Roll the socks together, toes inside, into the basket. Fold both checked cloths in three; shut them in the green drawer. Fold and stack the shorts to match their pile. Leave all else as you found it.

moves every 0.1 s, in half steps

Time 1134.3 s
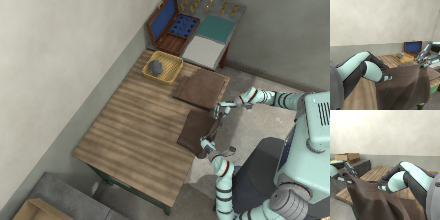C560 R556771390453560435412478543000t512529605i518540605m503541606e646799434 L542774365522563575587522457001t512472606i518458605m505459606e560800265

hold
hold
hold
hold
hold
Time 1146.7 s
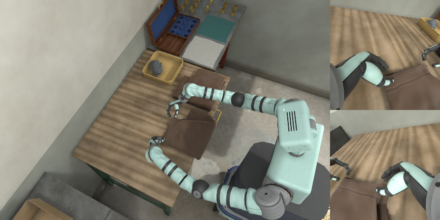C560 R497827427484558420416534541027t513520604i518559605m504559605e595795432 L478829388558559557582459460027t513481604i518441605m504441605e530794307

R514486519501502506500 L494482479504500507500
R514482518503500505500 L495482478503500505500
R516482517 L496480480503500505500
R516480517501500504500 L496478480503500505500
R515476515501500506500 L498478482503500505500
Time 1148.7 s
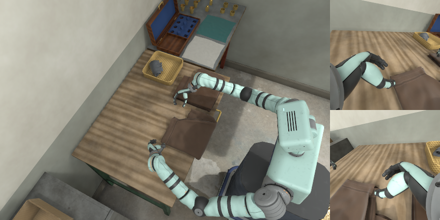C560 R509812437476561425412518543047t513510605i518569605m504570606e610799444 L478813375546563562588478457048t512490605i518430605m504430605e530799289

R542478485510500518500t500482500i500518500m500517500 L539474480510500520500t500518500i500482500m500483500
R547476482512500520500t500482499i500517499m500517500 L544474476513500524500t500517499i500486500m500483500e526540460
R549476479513500522500 L546474478513502524500e529542463
R549478479513500524500 L546476478513502524500i500495499
R547482482513498524500 L546480478513502524500
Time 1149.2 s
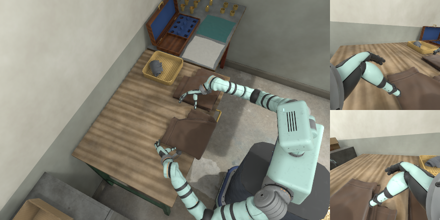C560 R521806433462564433411494545081t513490603i518589604m503589606e625809446 L489807369531565570590504456081t512510604i518412605m504411605e537810276

R545484482511498524500e546536484 L544482476514500526500t500501500
R545488480511498522500e544536478 L544486478514500526500
R545492480515498521500 L543490479511502524500
R543494481517498521500 L541496479507502525500
R541498481520498518500 L541496481504502528500
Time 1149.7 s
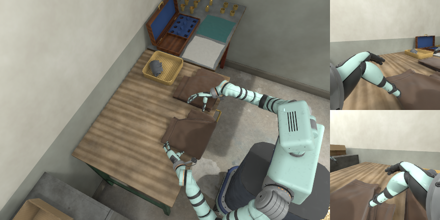C560 R533804428449563442414469541081t513490603i518589604m503589606e639818441 L500804363515564575585531457081t512510603i518411604m504411605e549819267

R539498482522498518500 L543496483502502528500
R541498479522498516500 L543498483499502527500
R541498481522498516500 L541498483499504527500
R539498482524498517500 L542500485500504529500
R539500482524498517500 L540500485500502529500
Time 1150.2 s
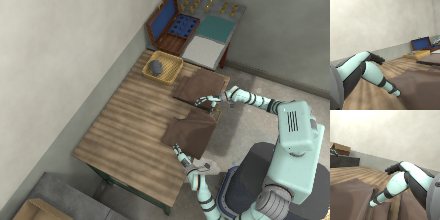C560 R543805424439566456421447530081t513490603i518589604m503589606e652824436 L511805359498566575572553455081t512510603i518411604m504411605e560824261

R539502482522498516500 L540500485500502529500e542520485
R539502482522498516500 L542502485500502529500
R537502482522498516500e544512474 L540502485499502527500
R537504482522498516500e546508474 L540504487499502527500
R537506482524498517500 L540506487500502529500
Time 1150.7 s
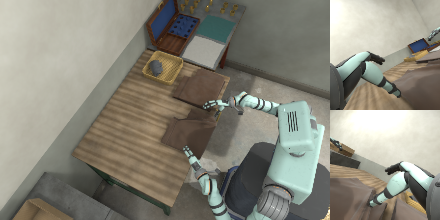C560 R554806420429563469431430516081t513490603i518589604m503589606e665827430 L522806355481564575555570454081t512510603i518411604m504411605e572829256

R535508482524498517500 L538508488500502529500
R535510482522498516500 L538508488500502529500
R535512482522498516500 L539510490500502529500
R535512482524498517500 L537512490500502529500
R534514485524498517500 L537514490499504527500
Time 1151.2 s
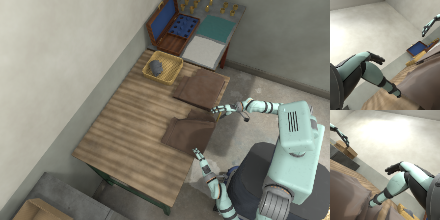C560 R563809416419556482443418497081t513489603i518589604m503589606e680824427 L532809353465557575533582453081t512510603i518411604m504411605e585829249

R530516486522498516500 L535516491499502525500
R526516486519498514500 L531516491501502524500
R520512488515498511500 L523514495500502520500
R514508491510498508500 L516510497499502515500
R509504494 L509504496
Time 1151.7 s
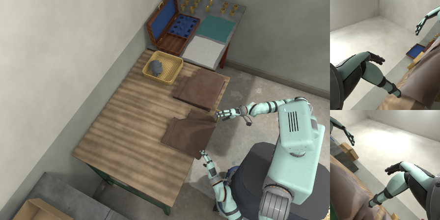C560 R569813413414549489453413485081t513489603i518589604m503589606e689814434 L538813351456550575516586452081t512510603i518411604m504411605e591827243

R504500497502500500500
hold
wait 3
L500498500
R500498500
hold
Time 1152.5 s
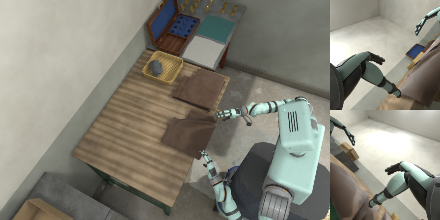C560 R569813413414549489452413484081t513489603i518589604m503589606e689814434 L538813351457550575516586452081t512510603i518411604m504411605e591827243

hold
hold
R507504496499500506500 L505504497506500501500
R513512495496500511500 L509512494511502504500
R518520496495500515500 L514522491515504505500
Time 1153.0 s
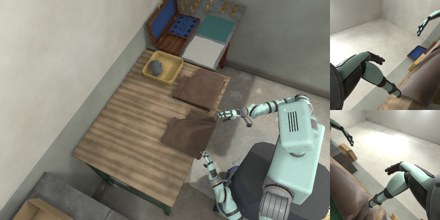C560 R570815413411544488457411486081t513489603i518589604m503589606e690812436 L539815351456545578514589457081t512510603i518411604m504411605e593826242

R522528497494498520500e497470533 L518528490519506504500
R526534497490498522500e493482524 L518534490524506505500
R526538497491500524500 L518538490526506507500
R524540497491500524500 L516540490526508507500
R522542499491498524500 L516542490526508507500
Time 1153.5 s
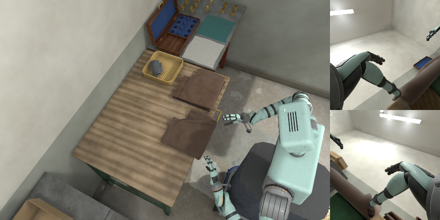C560 R577826412404522485478403494081t513489603i518589604m503589606e688810439 L544825348460523589507597478081t512510603i518411604m504411605e593825240

R518544500495498526500 L515544493524508507500
R516546501497498525500 L511544496522508510500
R517548503499498525500 L511548496521508514500
R515548503503500526500 L511550496520506516500
R513548503503500526500 L510548498518506517500
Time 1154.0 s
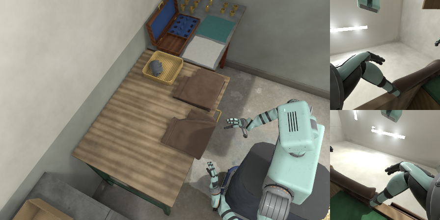C560 R581839413401498483503400494081t513489603i518589604m503589606e682820432 L547839347464499593494600498081t512510603i518411604m504411605e590829247

R511544506503500522500 L508544498516506517500
R507536505504500518500 L504536499511506514500
R505526503502500512500 L502524500508504509500
R502514502501500506500 L502510500505502503500
L502502500
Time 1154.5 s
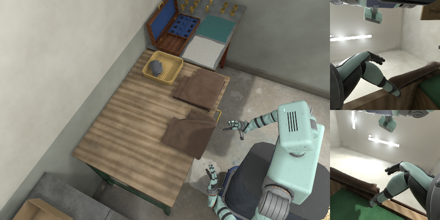C560 R583846414403486482516402493081t513489603i518589604m503589606e674826427 L548846347469488594485599507081t512510603i518411604m504411605e586833256

hold
hold
R495492497 L498492502
R489486496 L495486507
R483480495500498500500 L492480512
R478476494500498498500 L489476517
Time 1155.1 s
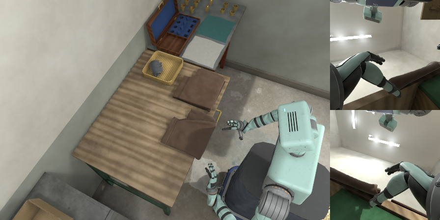C560 R580844414403486482516402493081t513489603i518589604m503589606e673826428 L547844349469488594485599507081t512510603i518411604m504411605e585833256

R474476493500498498500 L488476519500500498500
R472478494 L486478519
R470480494500498500500 L484482520
R468484494500496498500 L484484520
R468488494 L484488520500500498500
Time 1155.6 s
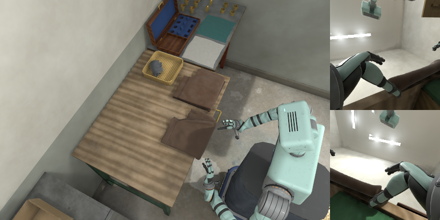C560 R572839412403487479514401493081t513489603i518589604m503589606e669826429 L543839355469489594486599507081t512510603i518411604m504411605e582833259

R469490496500498498500 L482492522
R467492497500498498500 L482494522498500498500
R466494495500496498500 L482494522
R467496497 L482494522
R469496498 L484496520
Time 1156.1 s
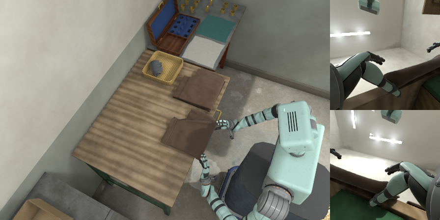C560 R562838411403488477513401494081t513489603i518589604m503589606e661828430 L537838361469490594487599506081t512510603i518411604m504411605e578834264

R477496499502498498500 L487496515500500498500
R483496497 L490496510
R491496498
hold
L502496500
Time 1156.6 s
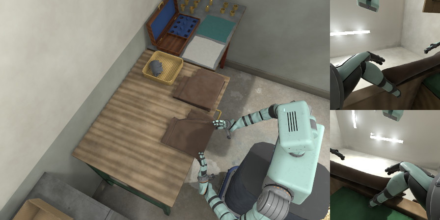C560 R558838411404489476512401494081t513489603i518589604m503589606e658828430 L535838364469491594488599506081t512510603i518411604m504411605e576834267

hold
Rt500507502i500497501m500498500 Lt500496501i500503501m500503500
R500498500497500496500t500509501i500492501m500492499 L500498500497500496500t500490501i500508501m500508500
R496498501496500493500i500489501m500489500 L496498501496500493500t500489501i500511501m500512500
R496496501496500491500t500505500i500495500m500495500e500492510 L496496501496500491500t501492502i500503501m500502500
R496496501494500491500t500504500i500497500m500495500 L496496503494500491500t501502501i500499500m500501500
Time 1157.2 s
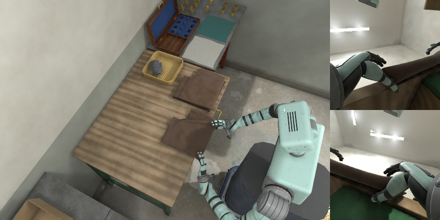C560 R557838411403493476508400496068t513499604i518579606m504580605e659827431 L534838364468494595493600504068t513501605i518420606m504420605e577834266

R496496501494500491500t500508501i500496501 L496496503494500491500t500501500i500503500m500503500
R496496501496500491500t500502500i500499500m500498500 L496498501496500491500i500502499
Rt500507500i500496500m500498500 L498496500i500502499
Rt500515499i500491500m500495500 L500496500t500499499i500501500
Rt499500500i500501500m500499500 Lt500498500i500501500
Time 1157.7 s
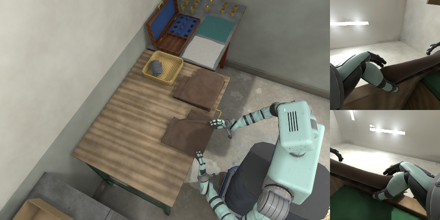C560 R556838411403499476502400499054t513509605i518573606m504576605e660826432 L533838365468499595499600500066t513501605i518422605m504423605e577833265

Rt500493500m500501500 Lt500487501i500509501m500505500
Lt500499500i500501500m500500499
R500496500t500502499i500499499m500495500 Lt500495500i500503500m500502500
R500496500500500498500t500503499m500495500 L502496500498500498500t500504499i500498499m500502500
R502496500499500496500t500503500i500497500m500495500 L502496500497500496500t500499499i500503499m500505500
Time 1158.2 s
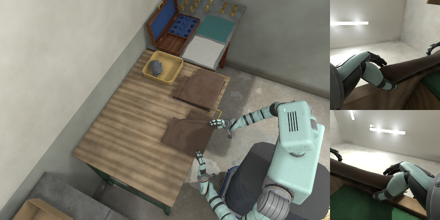C560 R556838412403499476501400500054t513507604i518575605m504573605e660826432 L533838365468500595499600500057t513495605i518426606m504425605e577833265

Rt500505500i500495500m500495500 L502496498t500498500i500504500m500505500
R502494498i500495500m500495500 L502494498t500496500i500506500m500505500
R502494498i500496500m500495500 Lt500495500i500505500m500505500
R504496499t500504500i500495500m500495500 L504496497i500505500m500505500
R506496499t500504500i500495500m500495500 L505496497t500496500i500505500m500505500
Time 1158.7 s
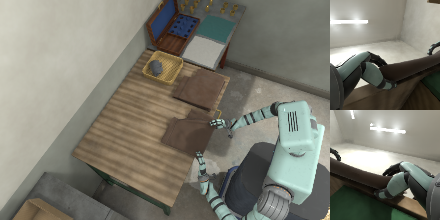C560 R556838411403500476500400500043t513512604i518568605m504566605e661826432 L533837365468501595500600499046t513492605i518433605m504433605e577833264

R505494497t500504500i500495500m500495500 L505494497t500496500i500505500m500505500
R505494495t500504500i500495500m500495500 L505494497t500496500i500505500m500505500
Rt500504500i500495500m500495500 L505496497t500495500i500505500m500505500
R504496497t500504500i500495500m500495500 L505496497i500505500m500505500
R505496497t500504500i500495500m500495500 L505494497t500495500i500505500m500505500
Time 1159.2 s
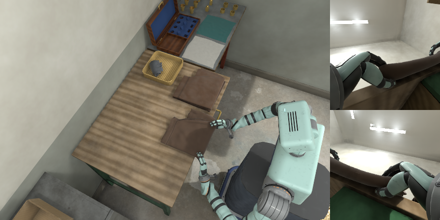C560 R557837411403500476500400500030t513517605i518560605m504558605e662826432 L534837364468501595500600499034t513487605i518440605m504441605e578833263

R505494497t500504500i500495500m500495500 Lt500495500i500505500m500505500
Rt500504500i500495500m500495500 L504496499t500495500i500505500m500505500
R504494499t500505500i500495500m500495500 L504496499t500494500i500505500m500505500
Rt500505500i500494500m500494500 L504494497t500494500i500505500m500505500
R504496497t500505500i500494500m500494500 Lt500493500i500506500m500506500
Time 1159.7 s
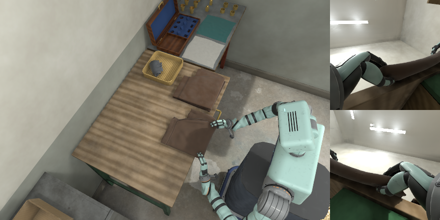C560 R558836411403500476500400500016t513523605i518553606m504551606e663825433 L535836364468501595500600499022t513482605i518447606m504447606e579833263

R504496497t500505500i500494500m500494500 L504496497t500493500i500506500m500506500
Rt500505500i500494500m500494500 Lt500493499i500507499m500506499
R502494500t500506500i500494500m500493499 L502496500t500491499i500508499m500507499
Rt500507499i500493499m500492498 Lt500496499i500508499m500507499
Rt500505499i500492498m500492498 Li500508499m500506499
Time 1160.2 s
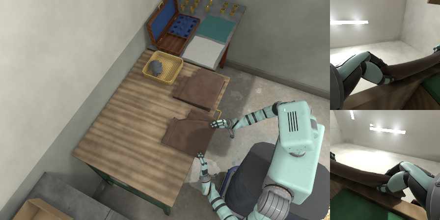C560 R558836411403500476500400500008t513526606i518547606m504545607e663825433 L535836364468501595500600499013t513478605i518452606m504454606e579833262

Rt500504499i500492498m500495499 L502496498i500508498m500507499
Rt501517495i499490496m500494496 Lt500494499m500505499
Rt503530488i497483492m501490493 Lt501480495i498511496m500505497
Rt505540480i496477487m501486491 Lt503468488i497518491m501509494
Lt504462482i497524487m501511492
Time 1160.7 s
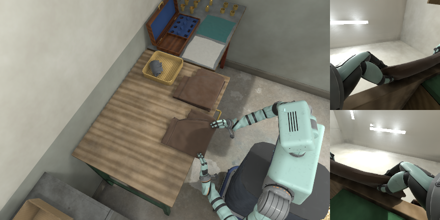C560 R558836411403500476500400500005t513526605i519543606m504544606e663825433 L535836364468501595500600499006t513477605i518457606m504458606e579833262

Rt504537481i496477488 Lt504464483
Rm500486492
hold
Lt504465483m501512494
R500496498498500498500i497476487 L500496498500500498500
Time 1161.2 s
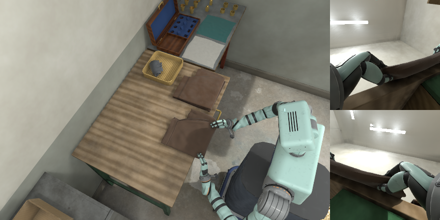C560 R558836411403500476500400500004t513527605i518544606m504544606e663825433 L535836364468501595501600499004t513475605i518458606m503458605e579833262

R500492500497500495500 L500492500497500495500
R500486500496500491500 L498486500496500491500i497524487
R498478500493500487500t505537481 L496480501493500487500m501512493
R494474501490500484500 L494474501490498484500t504464483
R493470504490500482500 L492470502490498480500m501512493
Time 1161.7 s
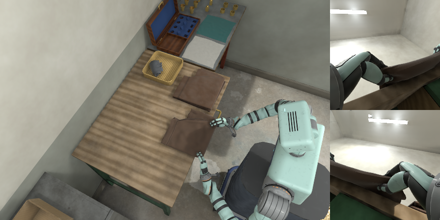C560 R557832411404511476487401507004t513527605i518544606m504543606e666823435 L534831365468511594513599493004t513475605i518458605m503459605e580832259

R493466506490500480500m501486492 L492468502492500479500m501512493
R491466506490500480500 L491466504492500479500
R489466506490500480500 L489464504490500480500
R489464506490500480500 L489464504490500480500m501512493
R489462504490500480500 L489464504490500480500i496524486
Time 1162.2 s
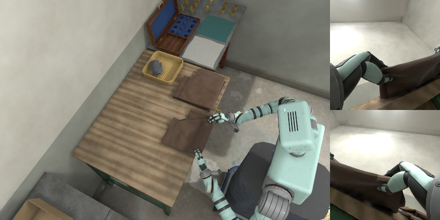C560 R554824413407526474470406515004t512526605i518543606m503543606e671820437 L531824366472525593531594484004t513475605i518458605m504459605e581832257

R489462504490500480500 L489464504490500480500m501513493
R487462507490502480500 L487462505490500480500t505463482
R485460507490502480500 L485460507490500480500
R485456505490500480500 L483458508490498480500
R485456507492498479500 L481456508490498480500
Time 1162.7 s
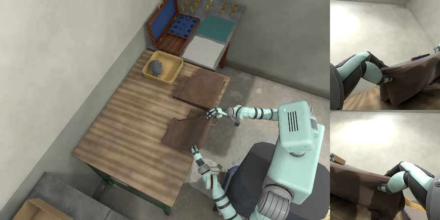C560 R549813414415542470450417525003t512527605i518543606m503542606e670829423 L526814369479540589551582475003t510475605i518459605m503460606e583834262

R482458510492500479500e437546415 L481454508490500480500e496514550
R478458513489500478500e428528450 L480454510490500480500
R479456515489500478500 L476454511490500480500
R478454513491502477500 L476454511490500480500
R476452513491502477500 L476454511490498480500
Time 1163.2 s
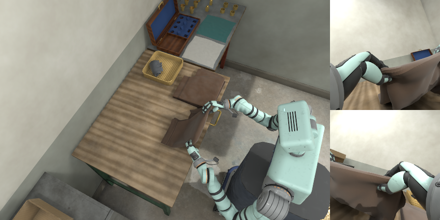C560 R543802418425556465434432532003t512526605i518543606m503542606e652836413 L520802372489552585566568467003t509475605i518460605m503459606e577835276

R476452513490500480500 L476452511490498480500
R476452513490500480500t505538481 L476452511488500480500
R476454513490502480500 L474454512488500480500
R476454513492502479500 L474454512490500482500
R476452511492500481500e436460544 L476454511490500482500
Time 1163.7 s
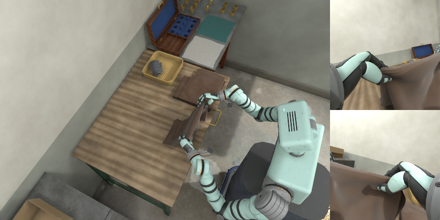C560 R536790422437566459422450538003t513527605i518543606m503541605e634828425 L513790375500561579578550461003t509475605i518460605m503459606e561829288

R476452511492500483500 L475454509490500484500
R476454513493500485500 L475454509493500485500
R476456513493500485500 L474454512493500485500
R474456514492500483500 L474454514491500486500
R474454514492500483500 L474454512491500486500
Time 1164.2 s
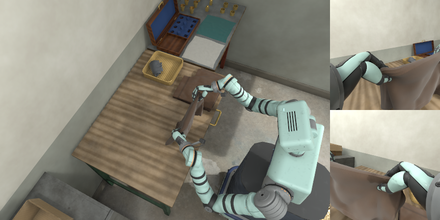C560 R529780425447571454416464541003t513527605i518543606m503541605e619815436 L506780379509566574584536458002t509474605i518460605m503459606e545817295

R474454514493500485500 L474456512492498483500e458450531
R474454514493500485500 L474454512492498483500e462448533
R472454514493500485500 L472454512493500485500
R474456514493500485500 L472456512493500487500
R476458513493500485500 L476458511493500487500
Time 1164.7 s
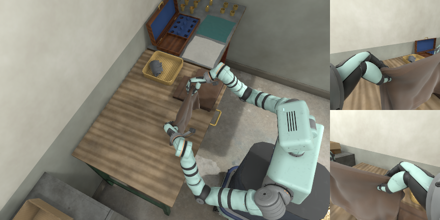C560 R520768429460575448411482543003t512527605i518543606m503541605e607798443 L497768383520570569588518456002t508474605i518460605m503459607e534802303

R478462513493502487500 L477462509493500487500
R483470508494502491500 L483470508494500491500
R491480504497500495500e478478494 L491480504497500495500
R498488502 L496490499
hold
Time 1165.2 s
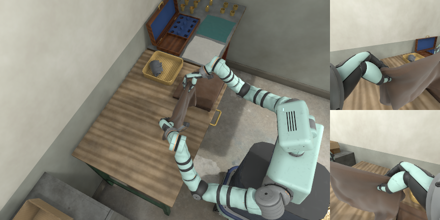C560 R517763431464576445411490544003t512527605i518543606m503541605e602789444 L493763385525571566589510456002t508474605i518460605m503459606e529792306

L502496498
hold
hold
R502496498
hold
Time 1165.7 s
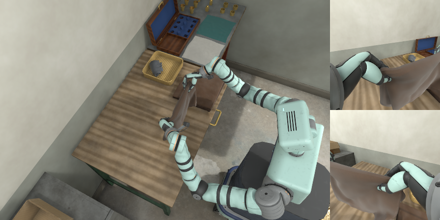C560 R517763431464576446411489544003t512527605i518543606m503541605e602789444 L493763385525571566589510456002t508474605i518460605m503459606e529792306

hold
hold
hold
hold
hold
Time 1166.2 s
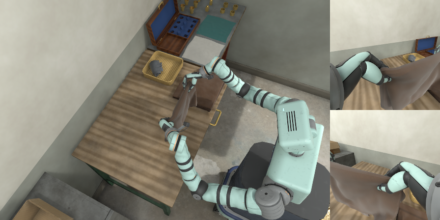C560 R517763431464576446411489544003t512527605i518543606m503541605e602789444 L493763385525571566589510456002t508474605i518460605m503459606e529792306

hold
hold
hold
hold
hold
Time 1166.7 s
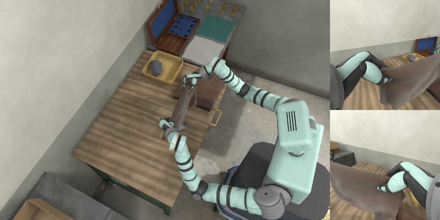C560 R517763431464576446411489544003t512527605i518543606m503541605e602789444 L493763385525571566589510456002t508474605i518460605m503459606e529792306

hold
hold
hold
hold
hold
